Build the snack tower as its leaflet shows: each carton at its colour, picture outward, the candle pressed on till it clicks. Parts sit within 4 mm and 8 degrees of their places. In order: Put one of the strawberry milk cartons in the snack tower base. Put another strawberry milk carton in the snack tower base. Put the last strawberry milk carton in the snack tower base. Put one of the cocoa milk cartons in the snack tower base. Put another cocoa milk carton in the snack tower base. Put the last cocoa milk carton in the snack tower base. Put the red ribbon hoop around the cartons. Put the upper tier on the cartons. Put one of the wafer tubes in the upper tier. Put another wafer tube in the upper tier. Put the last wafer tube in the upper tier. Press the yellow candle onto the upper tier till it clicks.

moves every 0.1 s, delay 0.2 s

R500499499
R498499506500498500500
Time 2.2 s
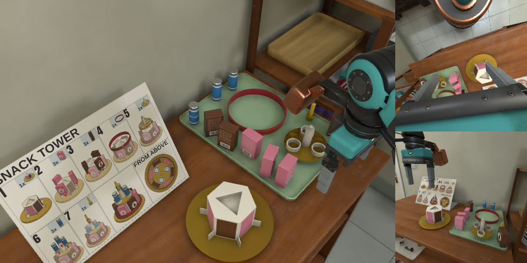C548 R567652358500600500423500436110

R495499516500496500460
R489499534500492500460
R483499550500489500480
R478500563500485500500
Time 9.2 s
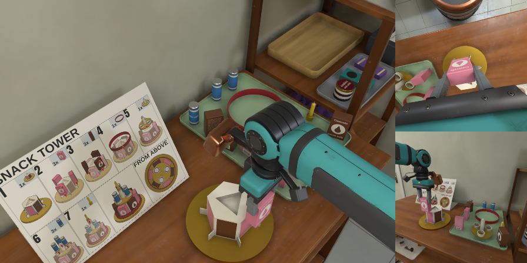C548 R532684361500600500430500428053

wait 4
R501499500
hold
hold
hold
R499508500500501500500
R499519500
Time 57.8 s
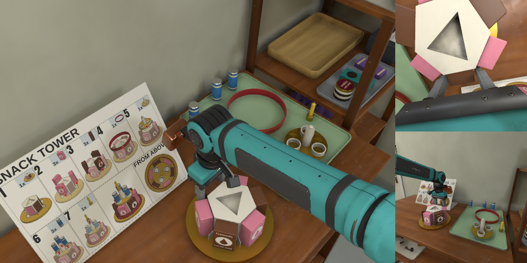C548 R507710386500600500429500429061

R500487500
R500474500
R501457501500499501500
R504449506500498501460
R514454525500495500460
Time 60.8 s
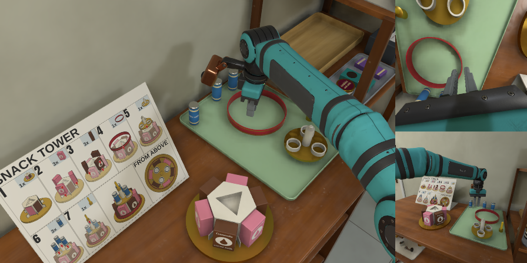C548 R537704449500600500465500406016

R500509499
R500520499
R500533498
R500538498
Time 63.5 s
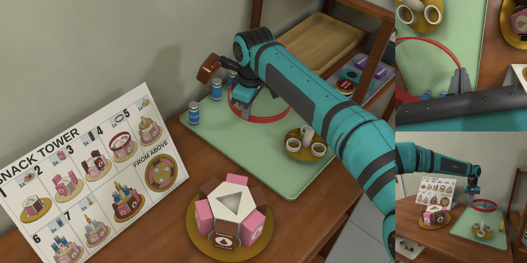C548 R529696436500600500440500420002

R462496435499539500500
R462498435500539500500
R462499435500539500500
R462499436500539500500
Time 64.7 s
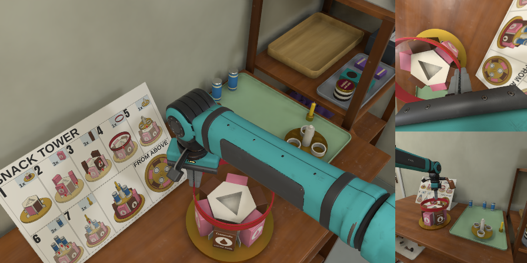C548 R496696380500600500403500525002

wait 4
R501499500
R502499500
hold
hold
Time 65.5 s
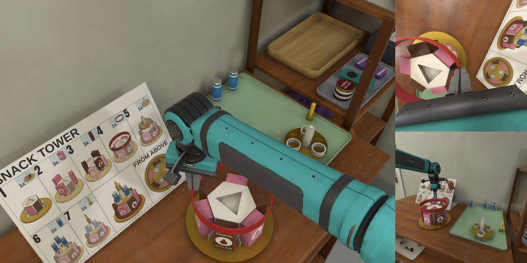C548 R496696380500600500403500526002

hold
R500504499
R500509499500499500500
R500513499
R501512499
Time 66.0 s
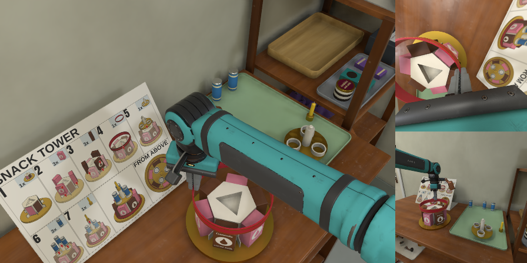C548 R496698380500600500403500525002

R501509499
R501506499
hold
hold
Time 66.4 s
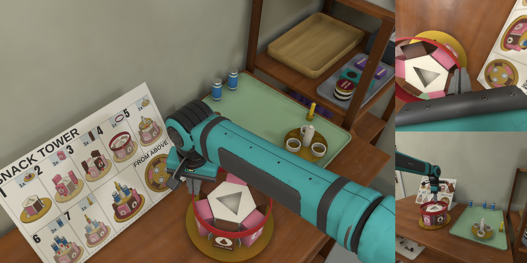C548 R496701380500600500403500525002

hold
R501510500
R501521500
R500533500
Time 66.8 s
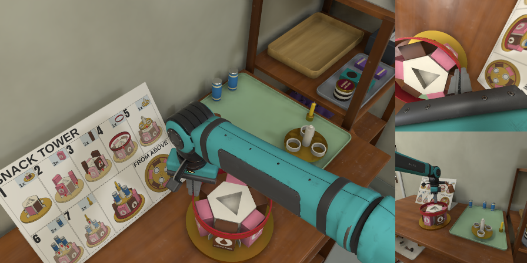C548 R496703380500600500403500525002

R500536499
R501535499
R501529499
R501520499
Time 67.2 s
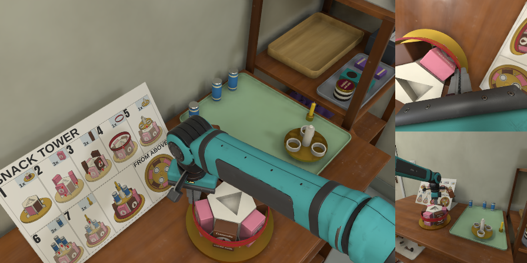C548 R496717380500600500403500525002

R500511500
R501505499
R501502500500500501510
R501500499500500501506
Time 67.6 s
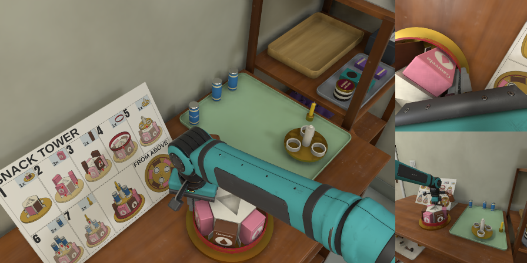C548 R496722380500600500403500525002

R500499500
hold
hold
hold
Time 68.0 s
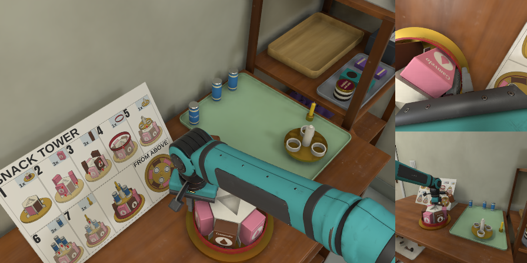C548 R496722380500600500403500525007

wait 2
R501488499
R501476499
R500459499
R501449499500500500533
R502441501
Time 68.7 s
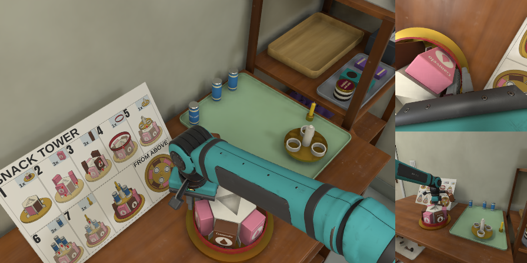C548 R496715380500600500403500525007

R507442504
R523454515
R542468527500499500500
R557482537
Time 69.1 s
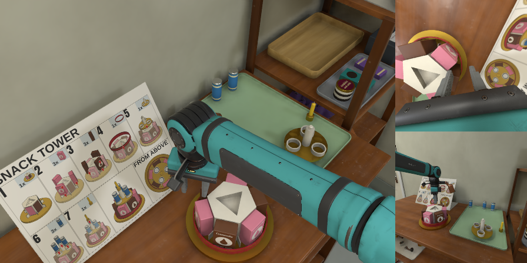C548 R499695382499600500403499525040

R563490540500498500500
R564496541
R565498541500498499500
R565499542
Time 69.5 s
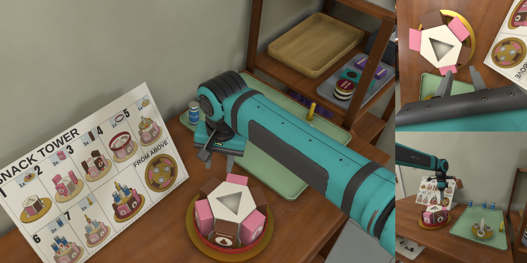C548 R520690396499600500403499523040

R565500542
R564500541501499499500
R564500541501498499500
R564500541
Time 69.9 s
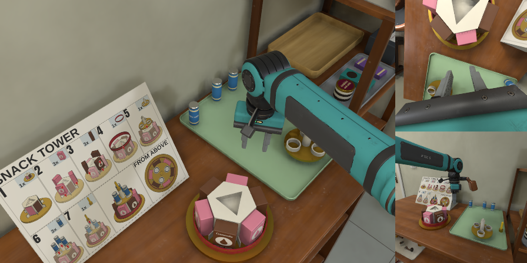C548 R540690409499600499402499522040

R563501541
R560503539501499500500
R555506535500498500500
R543509528
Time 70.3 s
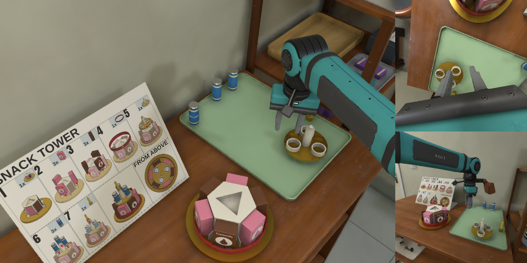C548 R565691426499600500402499520040

R530510519
R516510510
R507507503501500499500
hold
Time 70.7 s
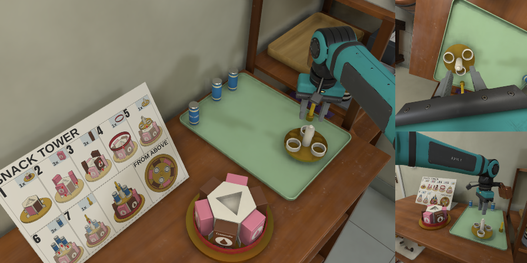C548 R578695434499600499402499518040

hold
R500499499
hold
hold
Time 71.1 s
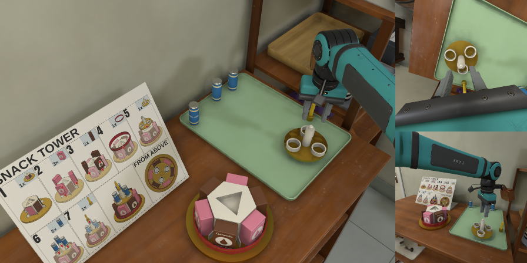C548 R578696435500600500402500518040

hold
hold
R499498498
hold
hold
R500499498
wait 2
R500508499
R500519499
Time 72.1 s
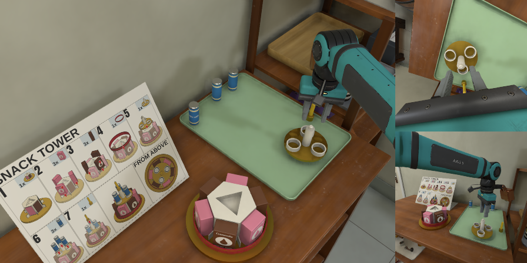C548 R578696434500600500402500518040

R499528499
R499531499
R500529499
R500525499
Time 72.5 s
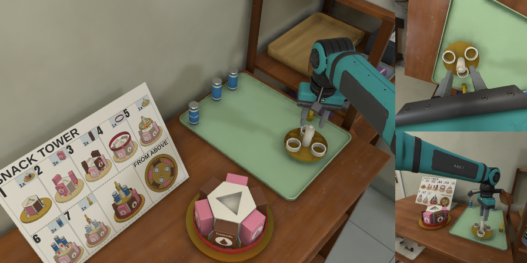C548 R578705434500600500402500518040

R500518499
R500510498
R500504499
hold
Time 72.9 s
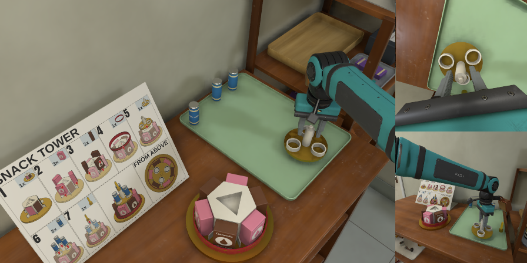C548 R578713434500600500402500518040

R500499499
R500499498500500500479
hold
R500498499
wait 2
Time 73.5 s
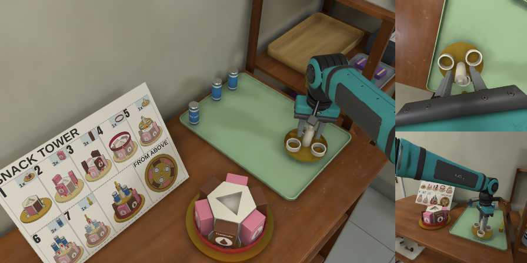C548 R578713434500600500402500518040

R500499499500500500492
hold
hold
R500488498
R499475498
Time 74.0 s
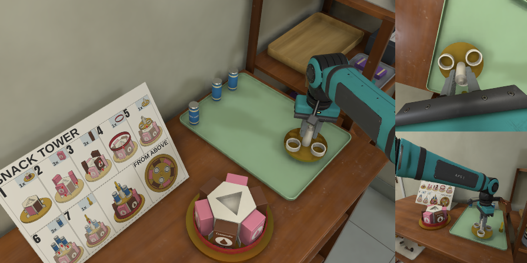C548 R578713434500600500402500518023

R496455495501501500500
R491443489501502500500
R480440478500505500500
R468445467500508500500
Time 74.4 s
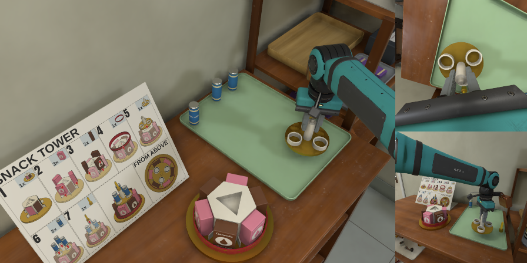C548 R576698432500600500402500520023

R457459457500510500500
R452472450500512500500
R449485446499513500500
R447492445499513500500
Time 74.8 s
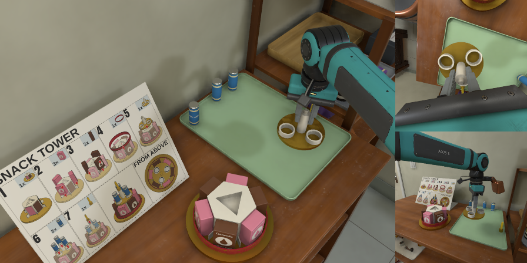C548 R561684417500600501406500533023

R446497445499513500500
R446499444500513501500
R446500444500514501500
R447500444500514501500
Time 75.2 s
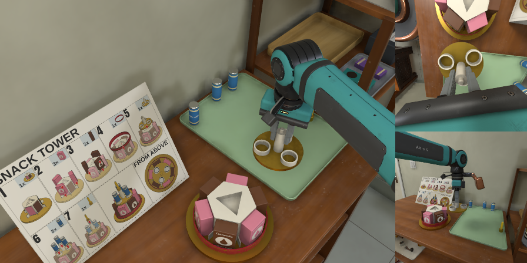C548 R544683400500600500411500546023

R449502448499513501500
R453504452499511501500
R463506462499509501500
R474507472500507500500
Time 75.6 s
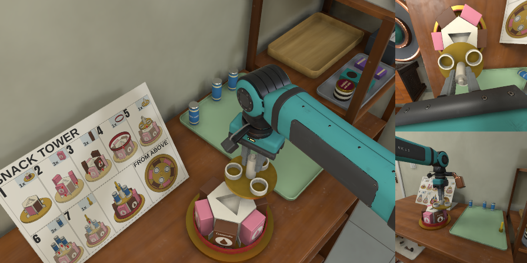C548 R524684380500600500421500561023

R485507484
R493505492
R498503497
hold
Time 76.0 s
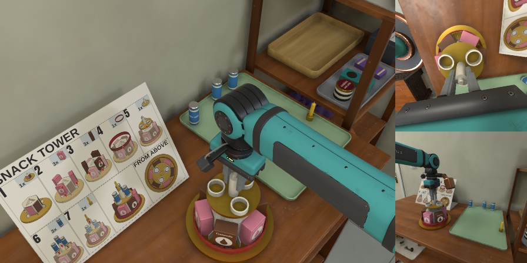C548 R518686374500600500424500565023

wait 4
R501499500
hold
hold
hold
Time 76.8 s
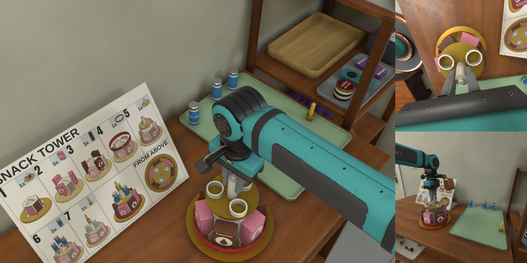C548 R518687374500600500424500565023

R501499499
R501501499
R501503499500501501500
R501504499
R501504500
R500504499
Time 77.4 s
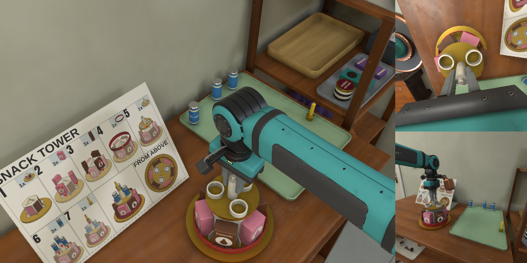C548 R519688374499600500424499566023

R500504499
R500505499
R501505499
R501505499
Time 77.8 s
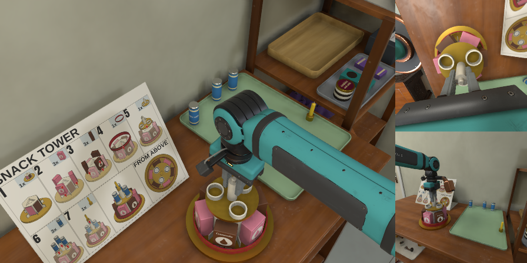C548 R518690374499600500425499566023

R501504499
hold
R500500500
hold
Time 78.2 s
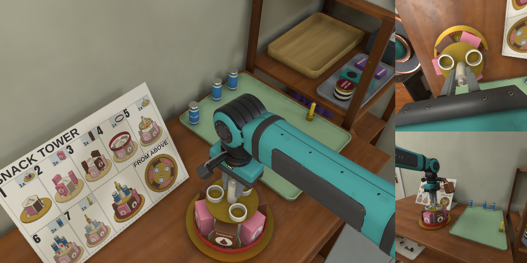C548 R519692374499600500425499566023

hold
hold
R501500499500500500517
hold
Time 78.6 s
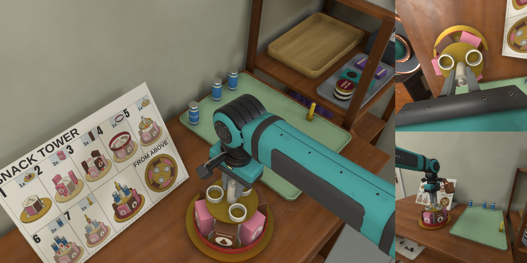C548 R518692374499600500424499566023

hold
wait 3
R500487499
R500475501
R498459508
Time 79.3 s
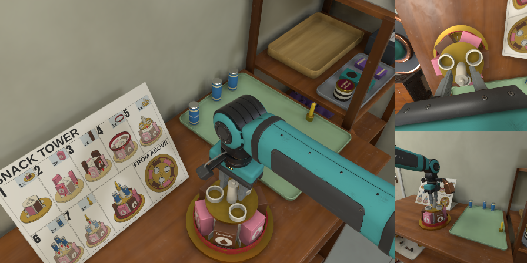C548 R519692374499600500424499566040

R496453518499501500507
R490459538498502501500
R485471557497503502500
R482485570497504503500
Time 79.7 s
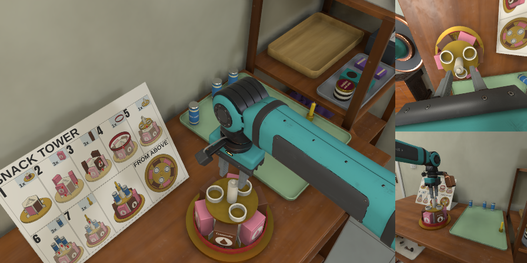C548 R517678378499600500425499566047

R481492574497504503500
R481497574497504503500
R481498574497504503500
R481500575497504503500
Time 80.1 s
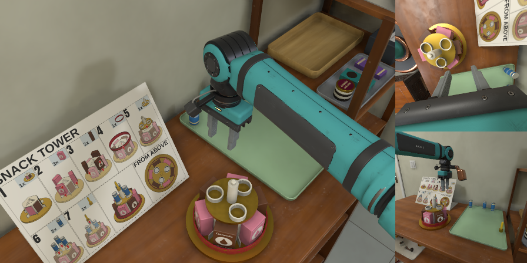C548 R510672406495600495428500570047

R480500575497504503500
R480503574497504503500
R480508573497505503500
R482521569498504503500
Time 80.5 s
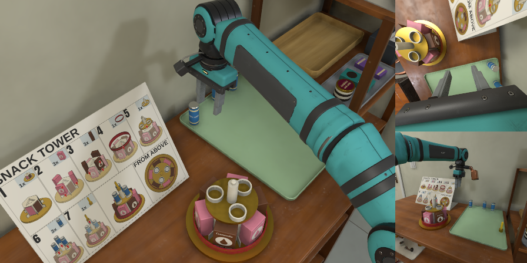C548 R504672430492599492431500573047

R484534562498504503500
R487548548499503503500
R491555533499502502500
R495549517
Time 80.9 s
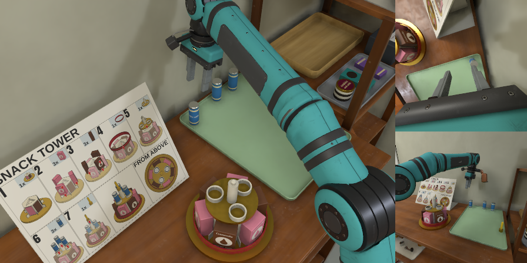C548 R497683456488599489436501576047

R497537507
R499523501
R500513500
hold
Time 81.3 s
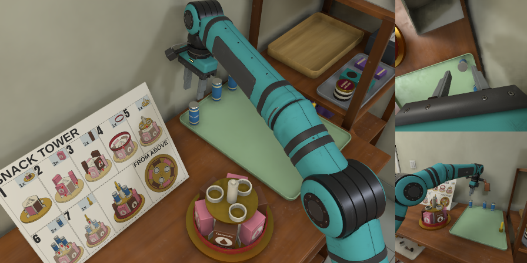C548 R495697461487598488436501577047

R500501499
hold
hold
hold
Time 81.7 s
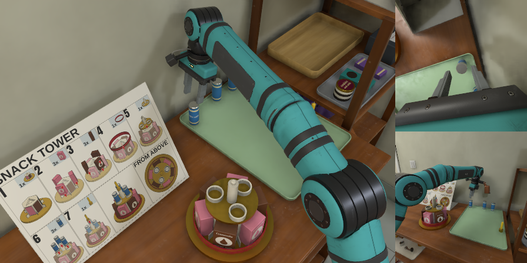C548 R495700461487598489436500577047

hold
hold
hold
R499498498
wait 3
R500510498
R500522498
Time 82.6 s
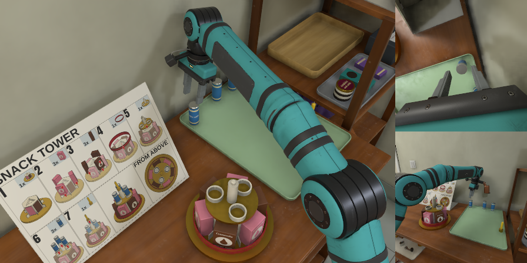C548 R495700461487598489436500577047

R500531498
R500529499
R500522499
R500513499
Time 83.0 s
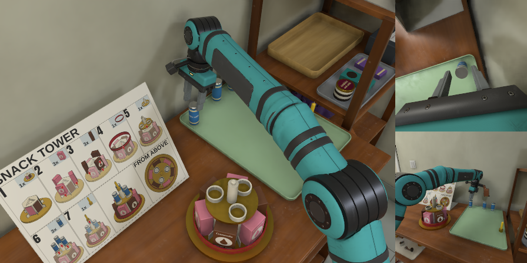C548 R495709461487598489436500577047

R500505498
R500501498
R500499499
R500499499500501500479
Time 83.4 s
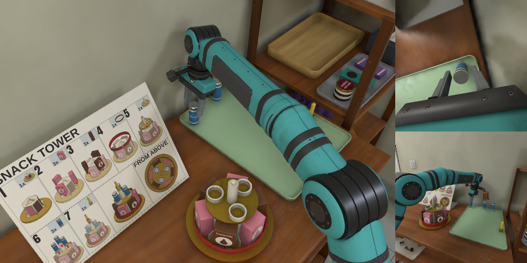C548 R495713460487598489436500577047

hold
R500498499
hold
hold
R500499499500500500495
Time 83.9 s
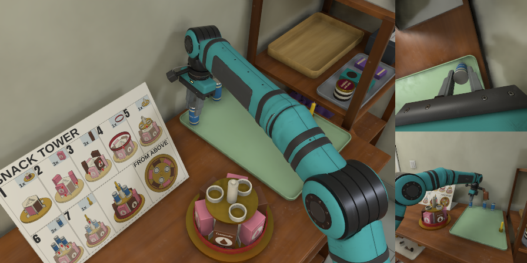C548 R495713461487598489437500577030

hold
hold
R500486498
R500473498501499500500
R501453494501497500500
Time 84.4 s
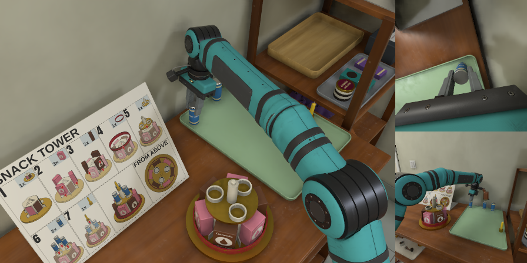C548 R495713461487598488437501577030

R502440488500494500500
R504433475500488500500
R506435461500481500500
R508447444500472500500
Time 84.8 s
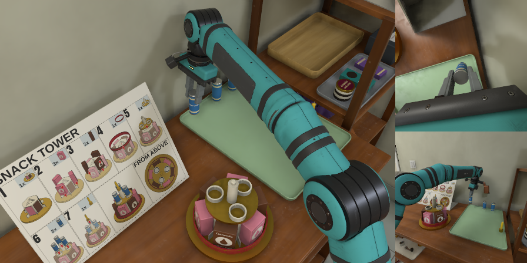C548 R496691456488599488429500571030

R510461433499466500500
R512477425499461500500
R512488422499459500500
R513495421500459500500
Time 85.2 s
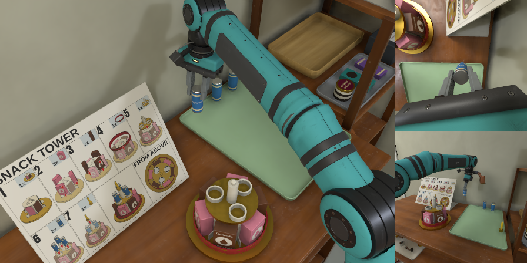C548 R499679435493598484409500540030

R513497421500459500500
R514498421500459500500
R513499422500459500500
R513501425500460500500
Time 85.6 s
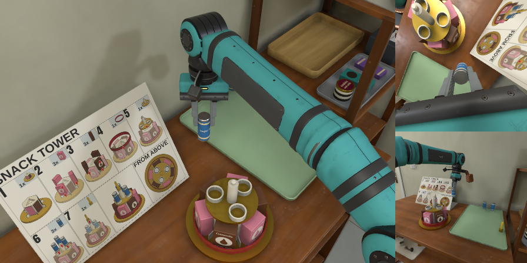C548 R504678407502599483401500489030

R512502431499463500500
R510504445499471500500
R507506461499479501500
R504507478500488501500
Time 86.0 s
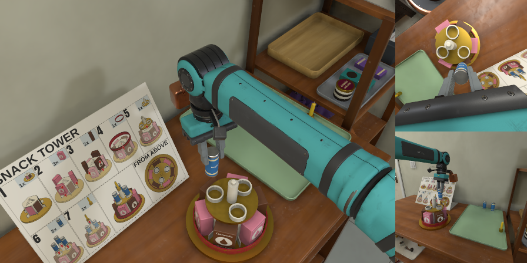C548 R508679380510598486418501443030

R502505489
R501502495500498500500
R501500498
hold
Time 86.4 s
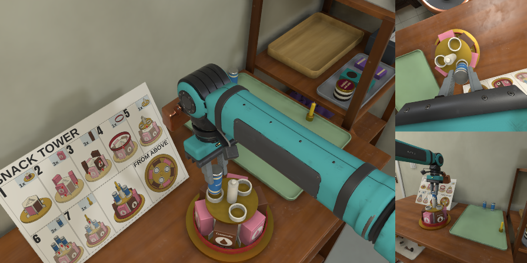C548 R509681376511599487423500436030

hold
hold
hold
hold
R501499500
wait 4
R501500499500500499500
